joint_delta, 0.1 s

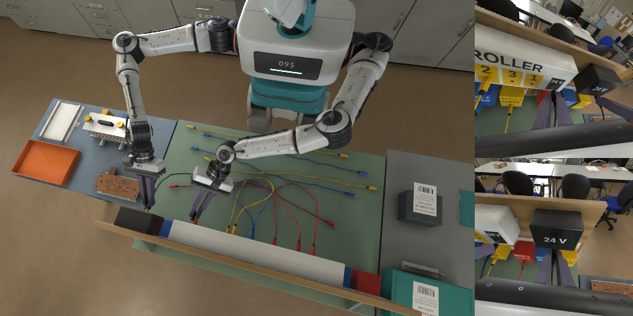R joints 104 69 -111 100 67 -42 -134, 625 -378 229, 71 6 -70, 0 -100 -9, 13. L joints 97 -12 -110 67 52 -48 -63, 623 -205 226, 71 -35 -61, 1 -86 50, 12. Torso joints 389. Base. Camera 697 63 1096, -32 -19 -93, -25 96 -11

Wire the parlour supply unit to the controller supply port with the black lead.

R497486501481508505494487 L496494501474512511480488 B500500500
